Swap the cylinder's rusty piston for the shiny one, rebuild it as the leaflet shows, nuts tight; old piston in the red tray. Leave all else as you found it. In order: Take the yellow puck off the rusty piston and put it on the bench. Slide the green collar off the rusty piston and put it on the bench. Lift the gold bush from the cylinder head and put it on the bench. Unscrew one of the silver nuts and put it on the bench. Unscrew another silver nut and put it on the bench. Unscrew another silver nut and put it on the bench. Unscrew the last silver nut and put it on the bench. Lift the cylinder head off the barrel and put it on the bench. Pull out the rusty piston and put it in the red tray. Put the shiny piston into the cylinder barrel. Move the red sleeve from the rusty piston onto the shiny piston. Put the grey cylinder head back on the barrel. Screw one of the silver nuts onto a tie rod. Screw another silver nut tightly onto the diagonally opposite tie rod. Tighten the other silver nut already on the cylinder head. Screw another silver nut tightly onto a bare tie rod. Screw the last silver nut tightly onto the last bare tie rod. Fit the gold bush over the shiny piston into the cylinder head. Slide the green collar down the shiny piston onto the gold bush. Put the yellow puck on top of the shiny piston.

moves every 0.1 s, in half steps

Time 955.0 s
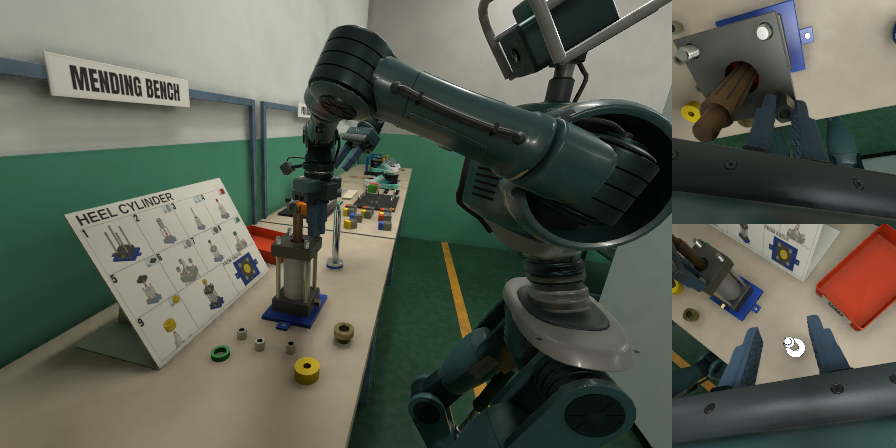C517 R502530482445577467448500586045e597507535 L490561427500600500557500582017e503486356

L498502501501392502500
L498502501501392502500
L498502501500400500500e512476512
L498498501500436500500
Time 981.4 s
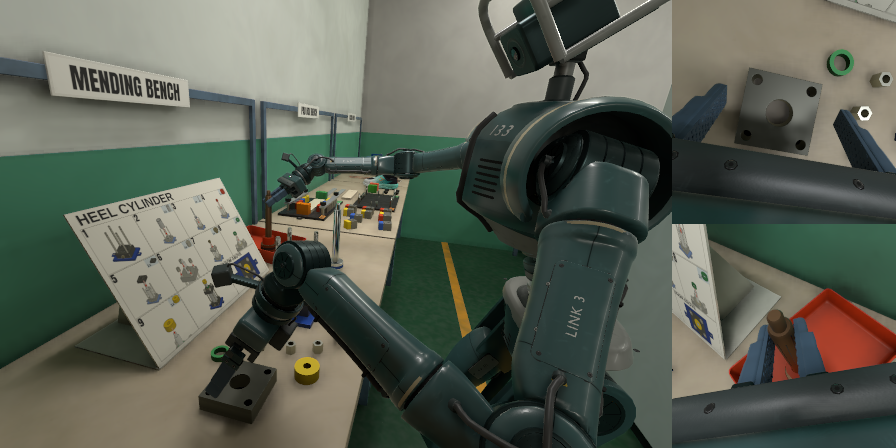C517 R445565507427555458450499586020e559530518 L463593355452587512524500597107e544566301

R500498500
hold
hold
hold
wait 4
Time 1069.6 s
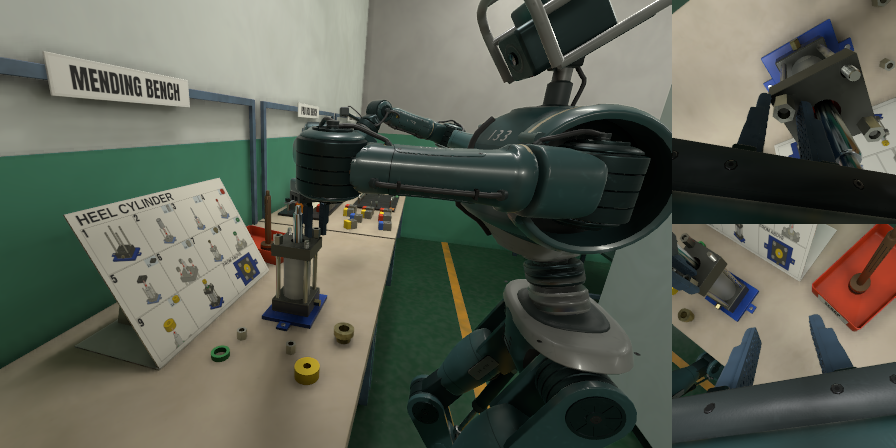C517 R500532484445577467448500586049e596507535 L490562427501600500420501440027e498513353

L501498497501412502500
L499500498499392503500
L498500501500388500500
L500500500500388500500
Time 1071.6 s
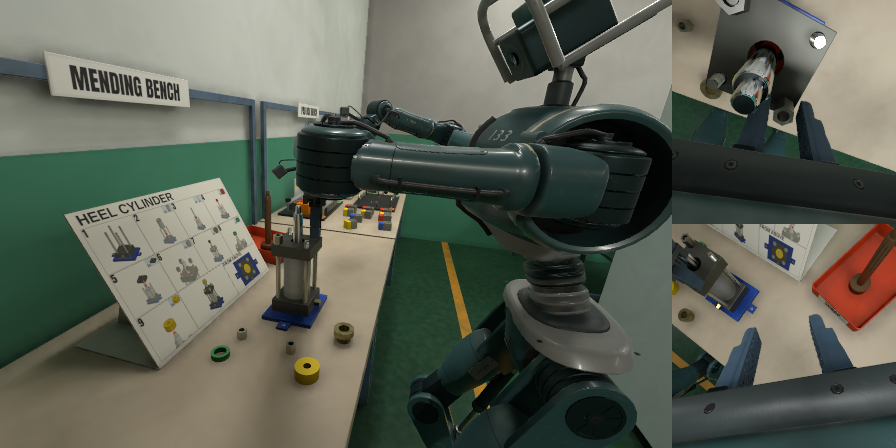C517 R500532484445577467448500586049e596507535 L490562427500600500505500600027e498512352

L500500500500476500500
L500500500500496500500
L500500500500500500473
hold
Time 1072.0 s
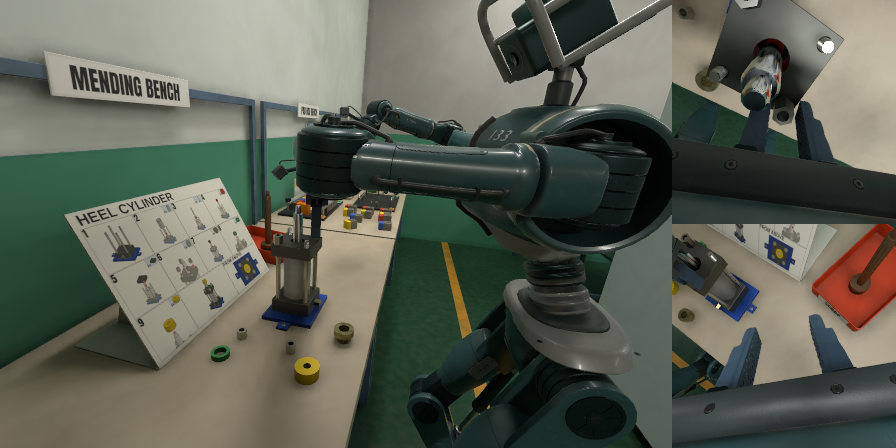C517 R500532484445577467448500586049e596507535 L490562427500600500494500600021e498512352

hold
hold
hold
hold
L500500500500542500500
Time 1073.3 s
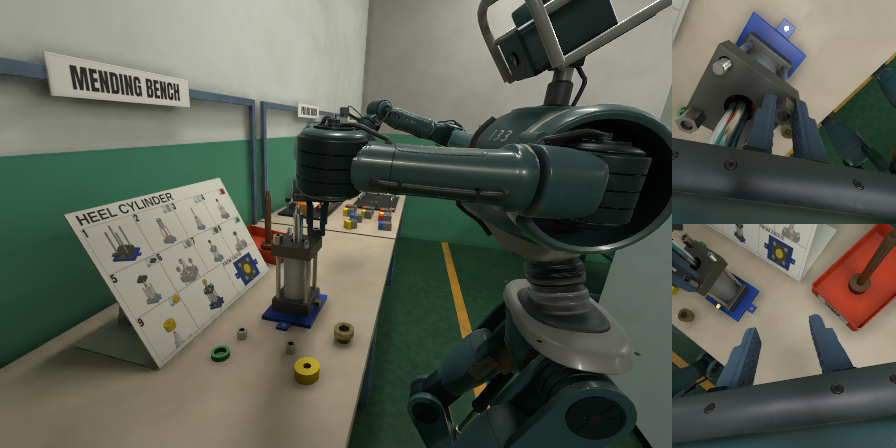C517 R500532484445577467448500586049e596507535 L490562427500600501600500508017e498512352

L497498499497602499500
L497498499497602499500
L497498497497604499500
L497498497497602499500
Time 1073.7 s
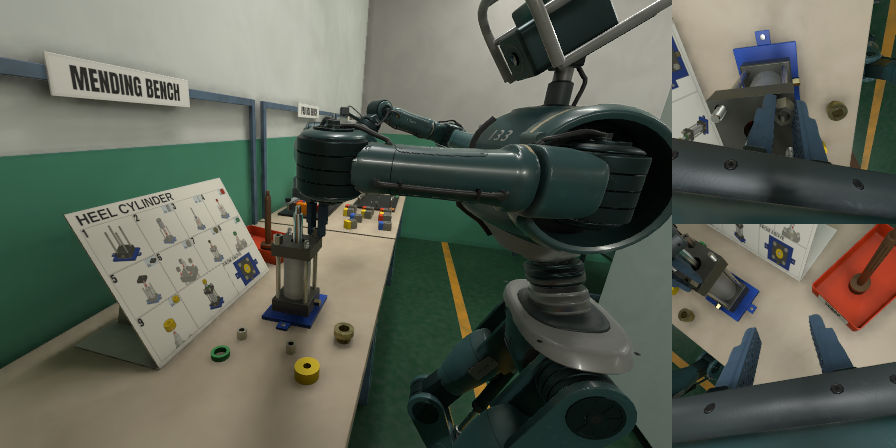C517 R500532484445577467448500586049e596507535 L490562427500600501577500437017e498513352

L497498497497602499500
L495498498498602501500
L496498500498602501500
L496498500498600501500
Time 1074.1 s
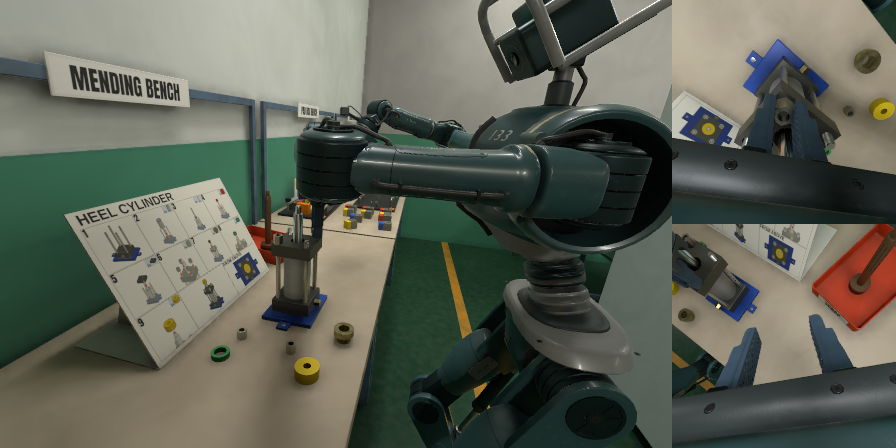C517 R500532484445577467448500586049e596507535 L491562427500600501513501401017e498513352

L496498500498602501500
L496498500498602501500
L494498501498602501500
L494498501498602501500
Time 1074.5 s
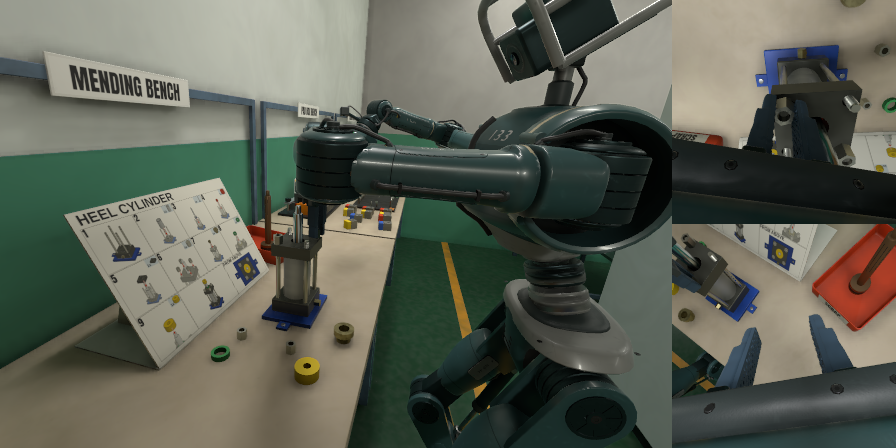C517 R500532484445577467448500586049e596507535 L490562426501600501448501414017e498513352

L495498502498596501500
L495498502498560501500
L496498502498522501510
hold
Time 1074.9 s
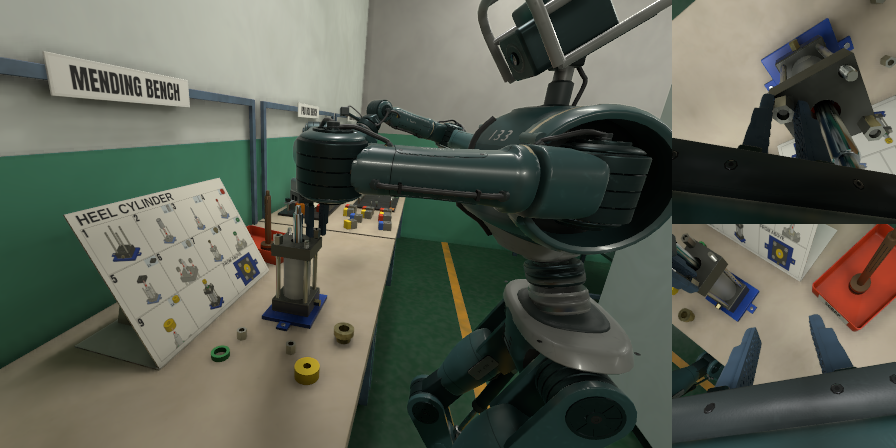C517 R500532484445577467448500586049e596507535 L490562426500600500416500446026e498513352

L499500503498492501500
L501502502500452500500
L500502500500412500500
L500502500500392500500
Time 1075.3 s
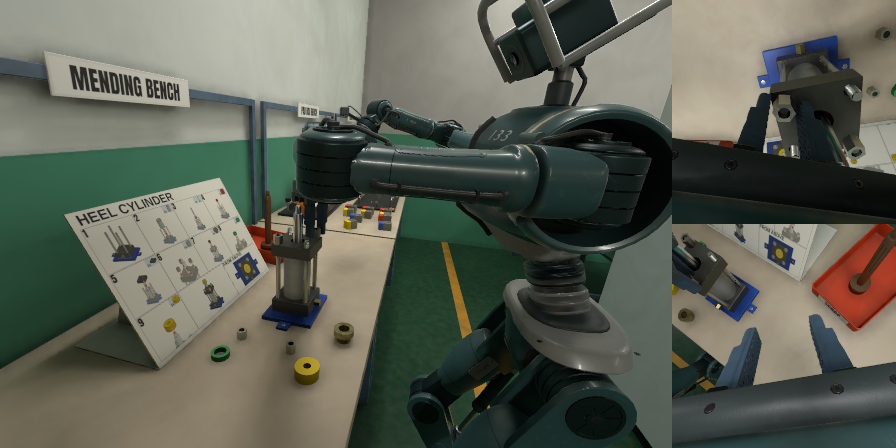C517 R500532484445577467448500586049e596507535 L490562427500600500446500416027e498513353

L500500500500388500500
L500500500501386502500
L500500500501386502500
L500500500500388500500
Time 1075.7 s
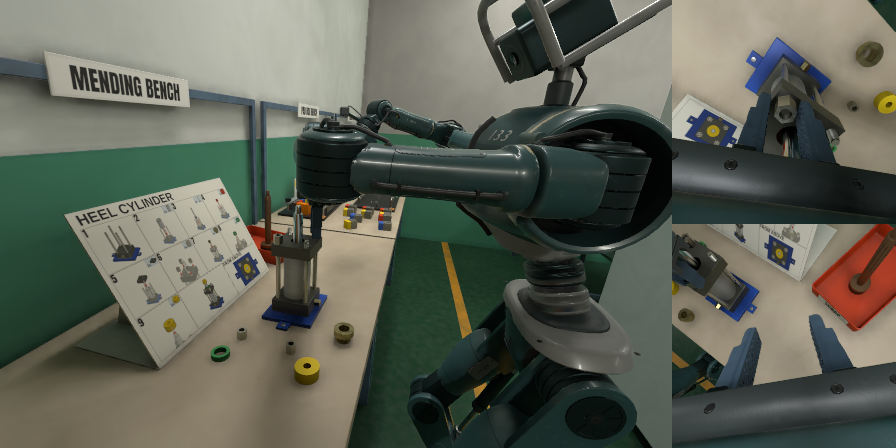C517 R500532484445577467448500586049e596507535 L490562427500600500527500404027e498513352

L500500500500388500500
L500500500500388500500
L502500499501386502500
L500500500501386502500e500494500
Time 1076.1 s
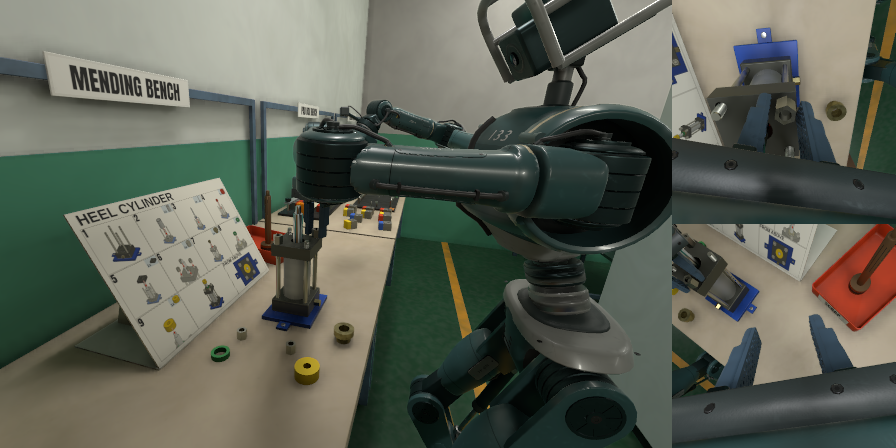C517 R500532484445577467448500586049e596507535 L490562427500600500590500456027e498513352

L500500500500388500500
L500500500500388500500
L500500500500388500500
L500500500501388502500
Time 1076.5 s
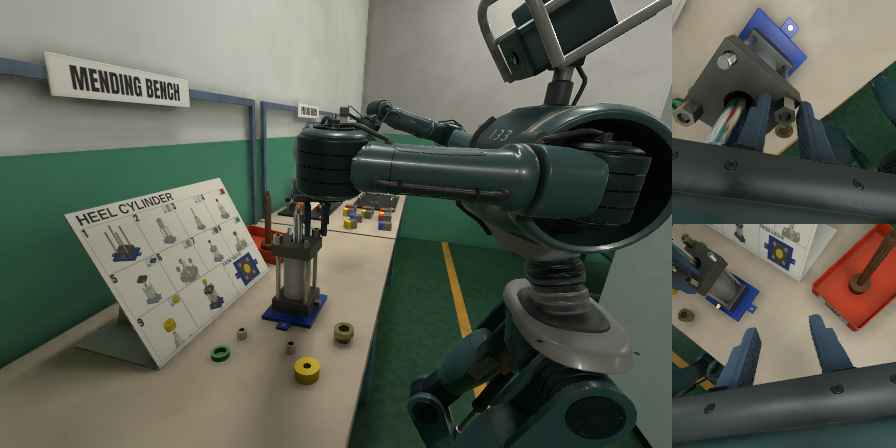C517 R500532484445577467448500586049e596507535 L490562427500600500593500537027e498512352

L500500500501388502500
L500500500500386500500
L500500500500386500500
L500500500501388502500
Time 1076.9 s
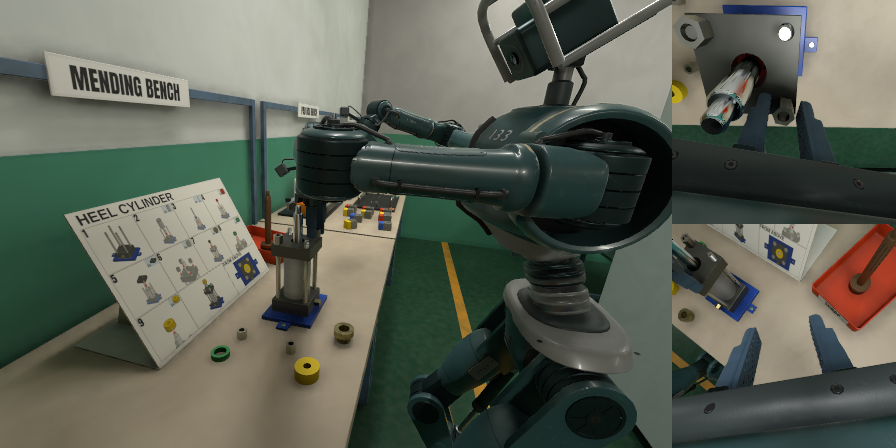C517 R500532484445577467448500586049e596507535 L490562427500600500535500594027e498512352

L500500500501396502500e500492500
L500498500500434500500
L500498500500474500500
L500500500
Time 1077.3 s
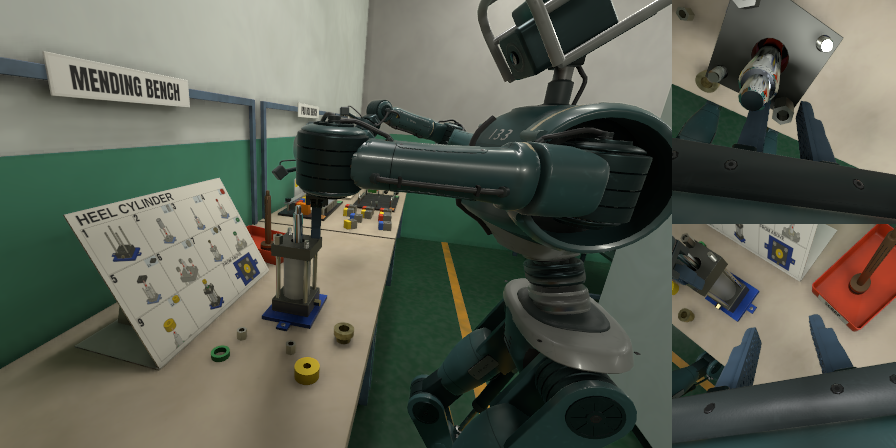C517 R500532484445577467448500586049e596507535 L490562427500600500495500600027e498511352

L500500500500500500473
hold
hold
hold
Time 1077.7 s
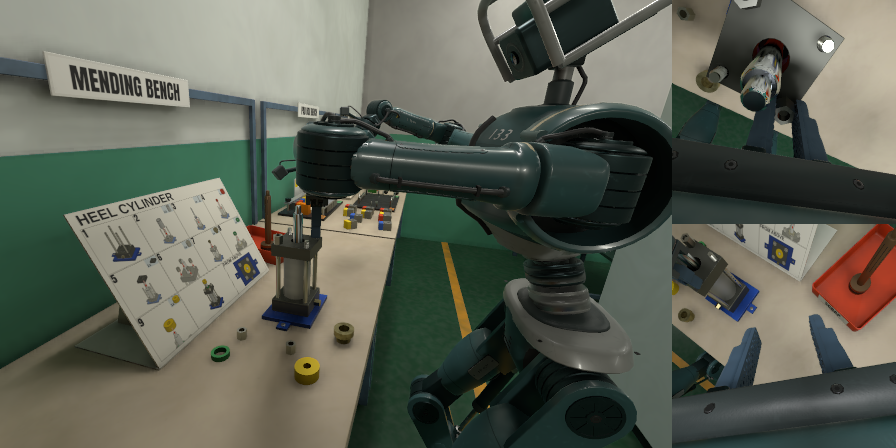C517 R500532484445577467448500586049e596507535 L490562427500600500495500600017e498511352

hold
hold
L501500502500544500500
L501500502500586500500
L500500500500602500500
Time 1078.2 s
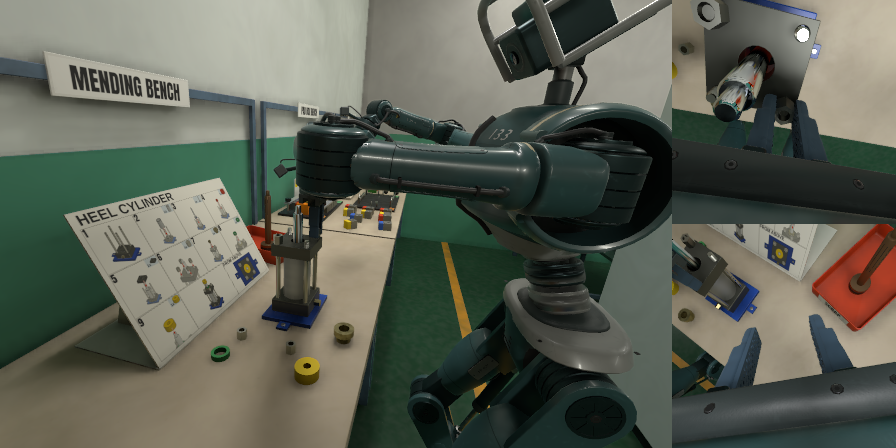C517 R500532484445577467448500586049e596507535 L490562427500600500535500594017e498511352

L500500500499602498500
L500500500499602498500
L500500500499602498500
L500500500499602498500
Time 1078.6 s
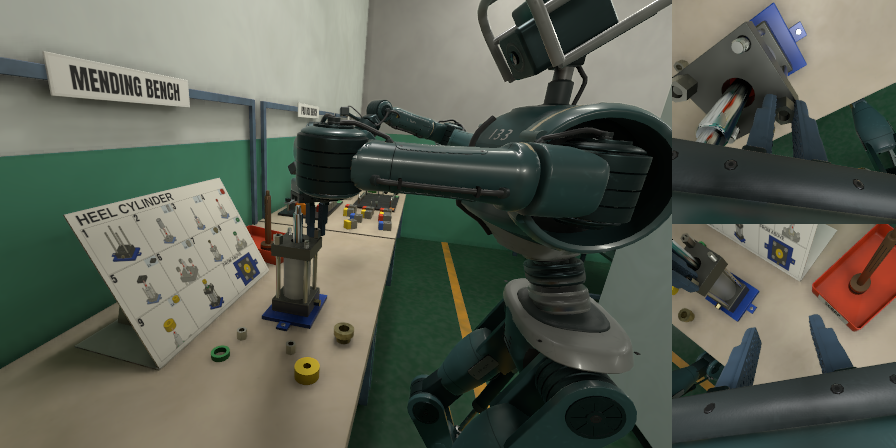C517 R500532484445577467448500586049e596507535 L490562427500600501590500544017e498512352

L498500501499602498500
L497500499497602499500
L497500499497602499500
L497500499497602499500
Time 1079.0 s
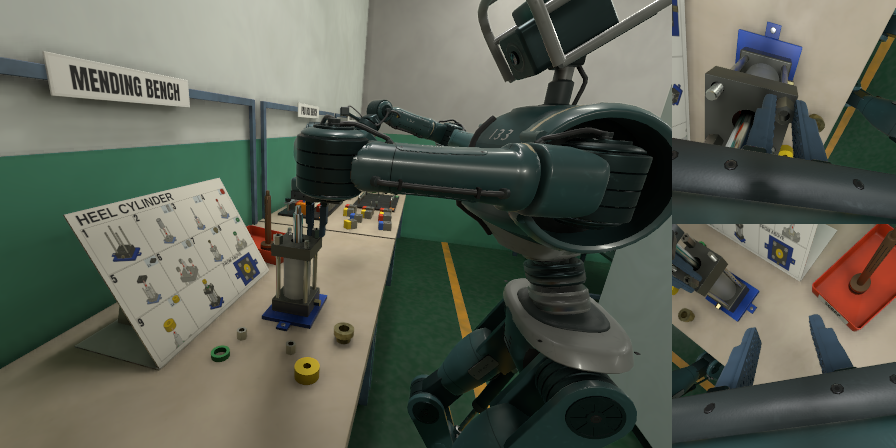C517 R500532484445577467448500586049e596507535 L490562427500600501595500469017e498512352

L497500499497602499500
L497500499497602499500
L497500499497602499500
L496500500498602501500
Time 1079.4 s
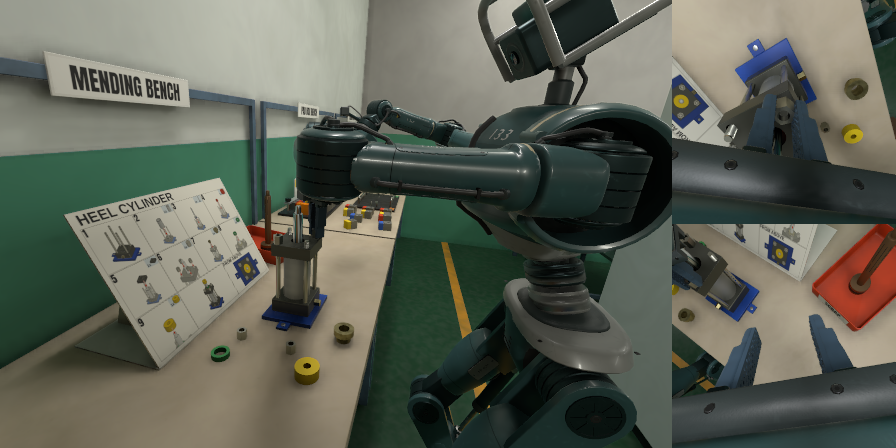C517 R500532484445577467448500586049e596507535 L490562427500600501547501412017e498512352

L496500500498600501500
L496498500498600501500
L496498500498602501500
L496498502498602501500
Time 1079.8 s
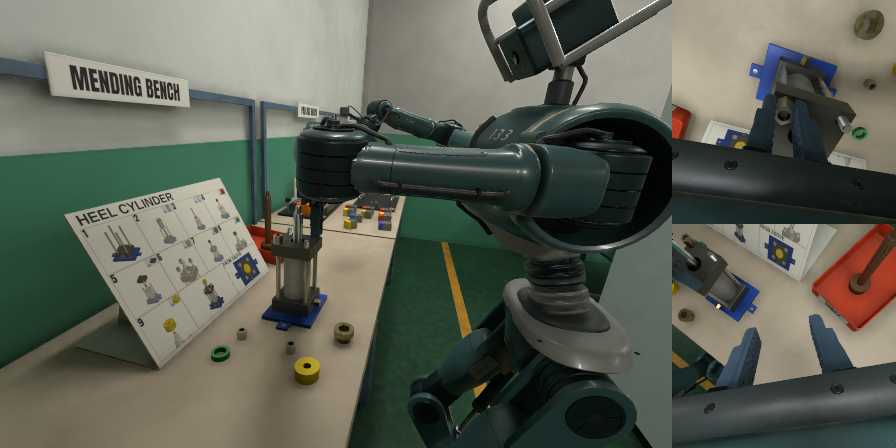C517 R500532484445577467448500586049e596507535 L490562427500600501474501404017e498513352

L496498502498602501500
L496498502498602501500
L496498502498596501500
L496498502498560501500
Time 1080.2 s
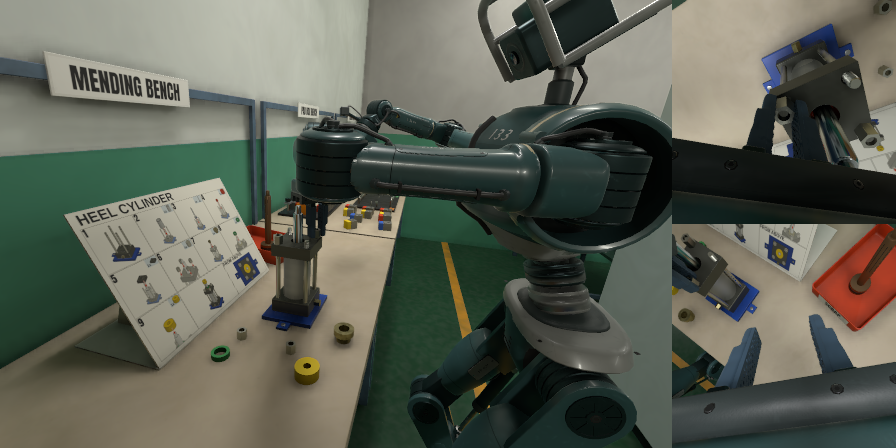C517 R500532484445577467448500586049e596507535 L490563426501600501417501444017e498513352

L496498502498520501510
L497500503
L497500503498492501500
L500502500498454501500
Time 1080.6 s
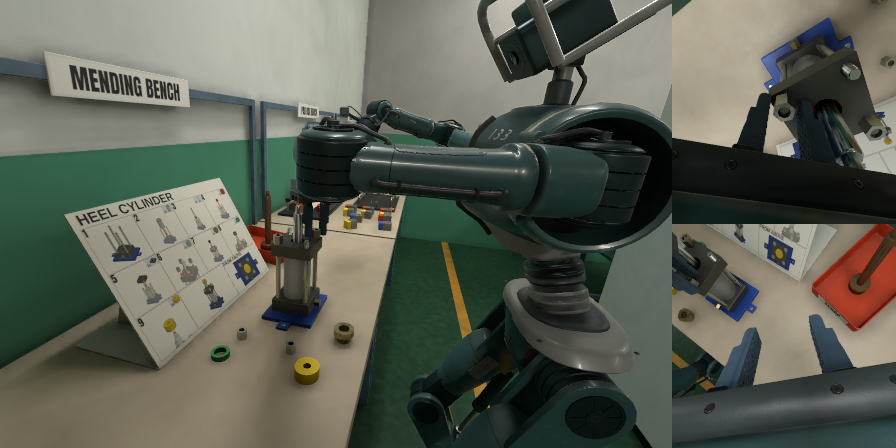C517 R500532484445577467448500586049e596507535 L490562427500600500419500442027e498513353

L501500497500412500500
L502500499501392502500
L500502500500388500500
L500502500500386500500
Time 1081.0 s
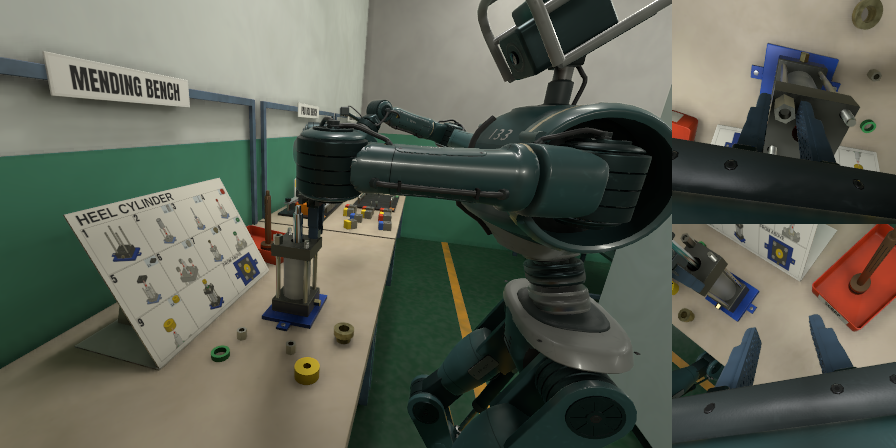C517 R500532484445577467448500586049e596507535 L490563427500600500485500401027e498513352

L500500500500386500500
L500500500501388502500
L500500500501388502500
L500500500500386500500
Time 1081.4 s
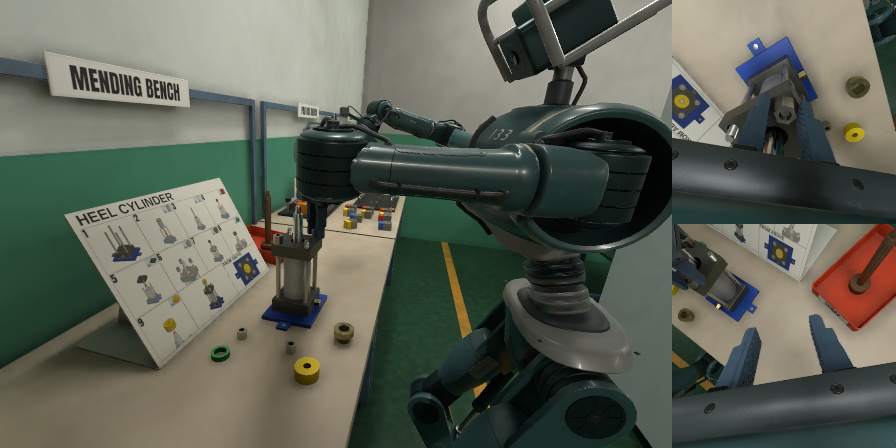C517 R500532484445577467448500586049e596507535 L490563427500600500563500422027e498513352

L500500500500388500500
L500500500500388500500
L500500500501388502500
L500500500501386502500
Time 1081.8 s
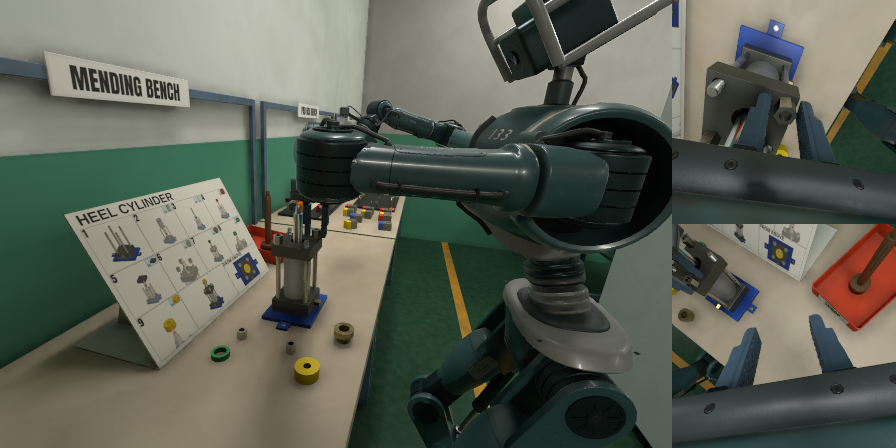C517 R500532484445577467448500586049e596507535 L490563427500600500600500495027e498513352

L500500500501388502500
Re500502500 L500500500500388500500e500492500
L500500500500388500500
L500498500500388500500
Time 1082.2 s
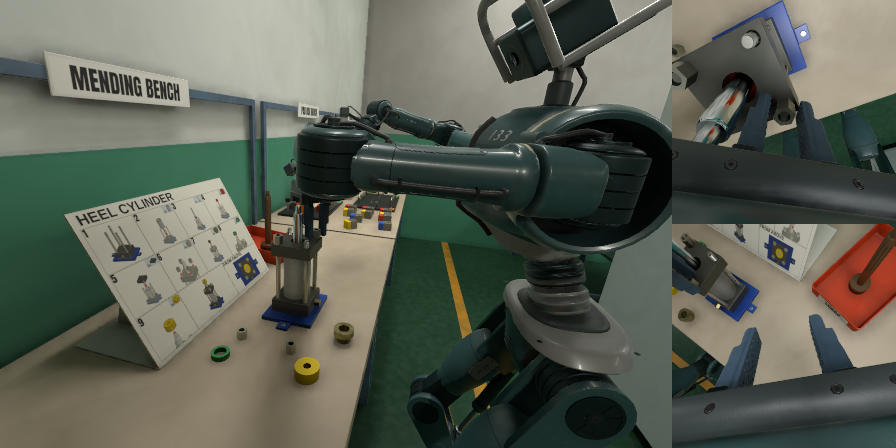C517 R500532484445577467448500586049e596507535 L490563427500600500571500571027e498512352

L500498500501388502500
L500500500501386502500
L500500500501394502500
L500500500500434500500
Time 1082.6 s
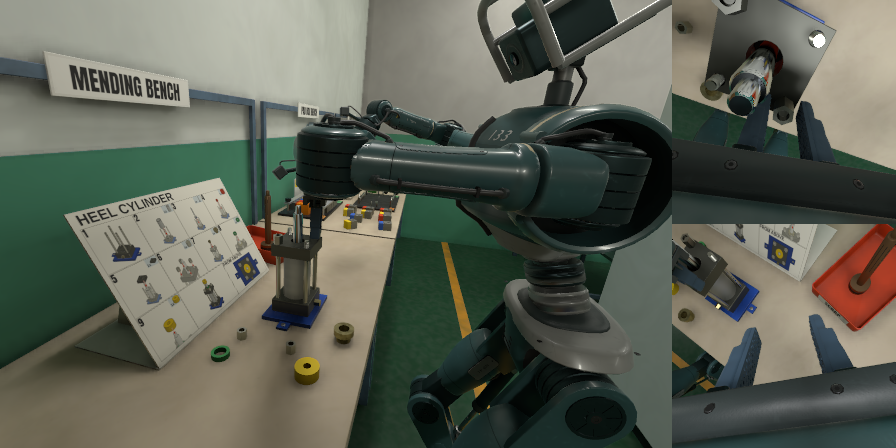C517 R500532484445577467448500586049e596507535 L490563427500600500500500600027e498512352

L500500500500476500500
hold
L500500500500500500473
hold
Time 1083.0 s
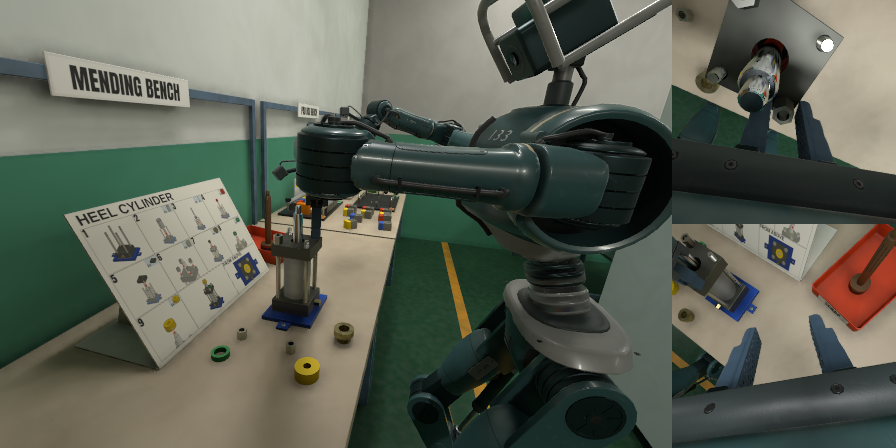C517 R500532484445577467448500586049e596507535 L490563427500600500496500600020e498512352

hold
hold
hold
hold
L498500501500548500500
